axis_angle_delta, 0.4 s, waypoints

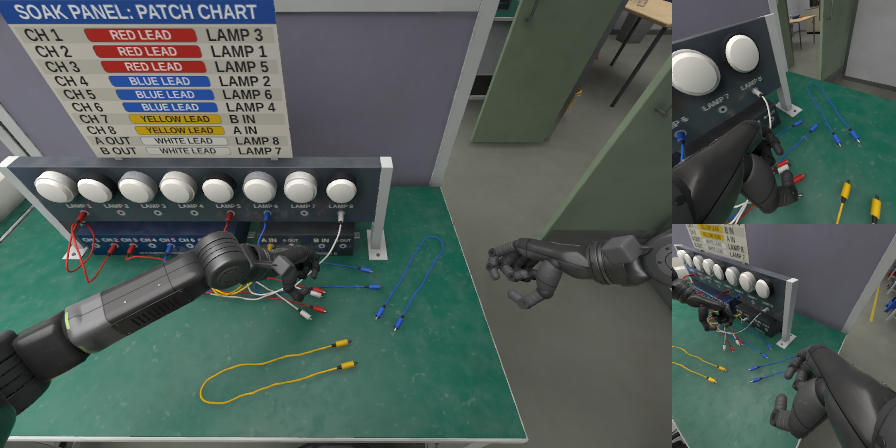R 346 -277 1027, -20 47 -86, 95 31 -6, 13, tips 17 27 106, 17 67 108, 6 43 74, -10 40 66, -21 39 60. L 422 52 914, -17 -37 -91, -92 40 0, 13, tips 18 -27 107, 17 -67 108, 7 -44 74, -10 -40 66, -21 -39 59. Base. Head 0 47. Camera 70 -2 1485, 68 0 -73, 0 -100 0

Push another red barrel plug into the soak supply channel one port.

right position: 0.0 0.0 0.0; gripper: 1.3; thumb: 0.0 0.0 0.0; index: 0.0 0.0 0.0; middle: 0.0 0.0 0.0; ring: 0.0 0.0 0.0; little: 0.0 0.0 0.0
left position: 3.3 0.0 -5.1; rotation: -0.51 0.68 0.53 0.1; gripper: 1.3; thumb: -0.1 0.1 -0.1; index: 0.0 0.0 0.0; middle: 0.0 0.0 -0.1; ring: 0.0 0.0 0.1; little: 0.0 0.0 0.0
base: 0.0 0.0 0.0
